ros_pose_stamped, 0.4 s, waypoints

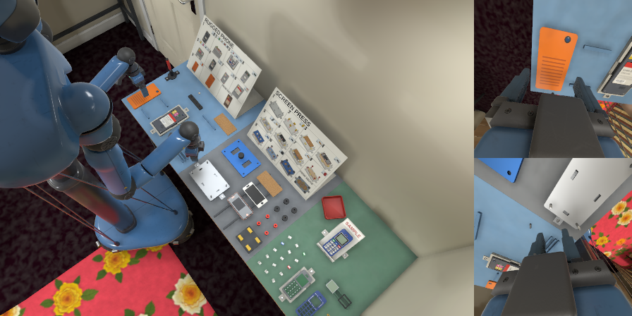R 370 -197 91, 0 1 -100, -69 -72 0, 36. L 367 276 76, -1 -1 -100, 0 -100 1, 90. Base. Camera 151 -775 1407, 25 31 -92, 79 -62 0
right_pose: {position: {x: 0.3702, y: -0.1971, z: 0.0911}, orientation: {x: -0.928, y: 0.372, z: 0.003, w: 0.002}}
right_gripper: {position: 0.0356}
left_pose: {position: {x: 0.3665, y: 0.2761, z: 0.0755}, orientation: {x: 1.000, y: 0.001, z: -0.003, w: 0.004}}
left_gripper: {position: 0.0901}
base: {forward: 0.0000, left: 0.0000, turn_left: 0.000}

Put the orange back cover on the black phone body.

right_pose: {position: {x: 0.3673, y: -0.2631, z: 0.0913}, orientation: {x: -0.893, y: 0.449, z: 0.003, w: 0.000}}
left_pose: {position: {x: 0.3667, y: 0.2762, z: 0.0435}, orientation: {x: 1.000, y: 0.001, z: -0.002, w: 0.003}}
base: {forward: -0.0001, left: -0.0006, turn_left: 0.000}
